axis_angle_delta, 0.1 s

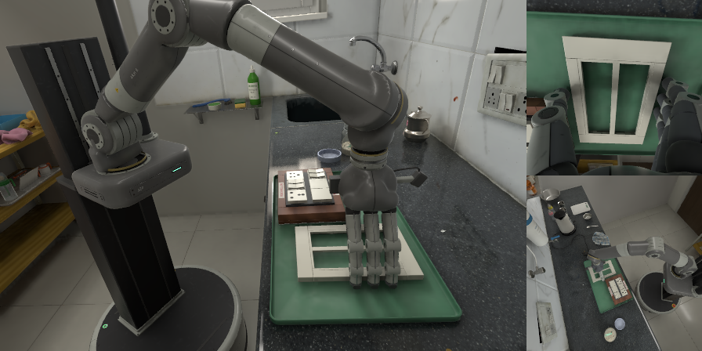R 726 81 29, 1 0 -100, 52 -85 0, 152, tips 0 -91 176, 30 89 178, 0 89 178, -30 89 178. Base. Camera 864 -397 444, -54 70 -46, 82 57 -9

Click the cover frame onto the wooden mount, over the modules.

position: 0.0 0.0 -0.2; rotation: 0.15 -0.98 0.15 0.1; gripper: 14.9; thumb: 0.0 0.4 0.0; index: 0.0 -0.4 0.0; middle: 0.0 -0.4 0.0; ring: 0.0 -0.4 0.0
